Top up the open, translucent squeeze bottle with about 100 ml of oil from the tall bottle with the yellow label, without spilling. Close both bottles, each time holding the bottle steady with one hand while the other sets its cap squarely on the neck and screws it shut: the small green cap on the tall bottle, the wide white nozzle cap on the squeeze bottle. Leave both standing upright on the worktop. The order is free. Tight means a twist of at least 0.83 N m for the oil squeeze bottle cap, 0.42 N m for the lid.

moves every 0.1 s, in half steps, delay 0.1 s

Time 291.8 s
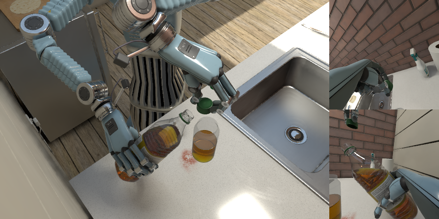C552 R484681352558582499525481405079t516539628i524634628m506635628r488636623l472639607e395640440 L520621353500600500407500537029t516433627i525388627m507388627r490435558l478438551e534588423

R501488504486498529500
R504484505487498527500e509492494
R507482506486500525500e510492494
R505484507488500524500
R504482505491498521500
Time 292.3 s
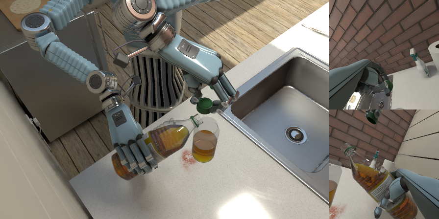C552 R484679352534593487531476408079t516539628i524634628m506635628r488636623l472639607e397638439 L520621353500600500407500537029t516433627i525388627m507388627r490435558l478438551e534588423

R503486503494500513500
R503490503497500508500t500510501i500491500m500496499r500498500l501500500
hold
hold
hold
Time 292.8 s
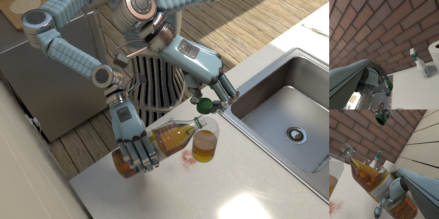C552 R485678352525596484534476409078t516540628i524634628m506635628r488636623l472639606e399634438 L520621353500600500407500537029t516433627i525388627m507388627r490435558l478438551e534588423

hold
hold
R498492505
hold
R500492504
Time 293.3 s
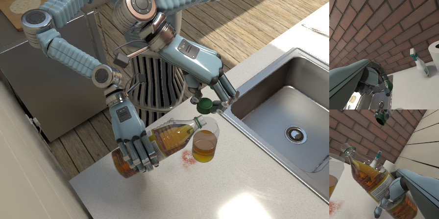C552 R484678352525595484534476409078t516540628i524634628m506635628r488636623l472639606e399634438 L520621353500600500407500537029t516433627i525388627m507388627r490435558l478438551e534588423

hold
hold
hold
hold
hold
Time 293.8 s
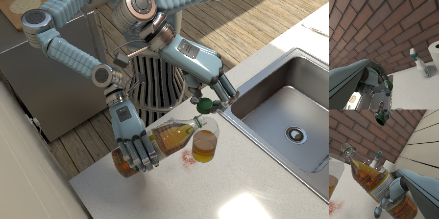C552 R484677352525595484534476409078t516540628i524634628m506635628r488636623l472639606e398634438 L520621353500600500407500537029t516433627i525388627m507388627r490435558l478438551e534588423

hold
hold
hold
hold
hold
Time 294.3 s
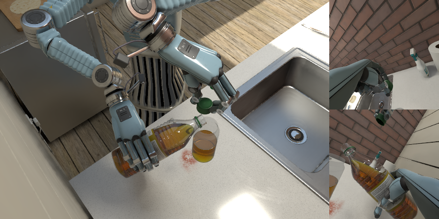C552 R484677352525595484534476409078t516540628i524634628m506635628r488636623l472639606e398634438 L520621353500600500407500537029t516433627i525388627m507388627r490435558l478438551e534588423

R499492503497500503500
R499490503495498509500
R500488504494498511500
R500486504494498511500
R501484502495498510500
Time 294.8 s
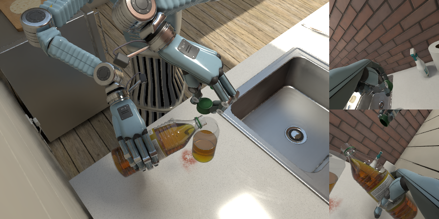C552 R484677352519596481536475410078t516540628i524634628m506635628r488636623l472640606e399633438 L520621353500600500407500537029t516433627i525388627m507388627r490435558l478438551e534588423

R498482501497500508500
R499482503496500506500
R499482503496500506500
R499482503498500505500
R499486503499500503500
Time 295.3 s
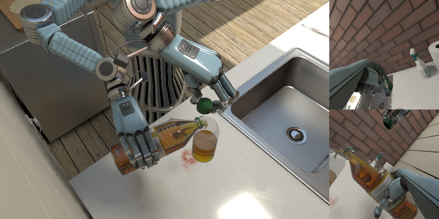C552 R484674352512597477539474411078t516540628i524634628m506635628r488636623l473640606e400629437 L520621353500600500407500537029t516433627i525388627m507388627r490435558l478438551e534588423

hold
R499494503500500500500
hold
hold
hold
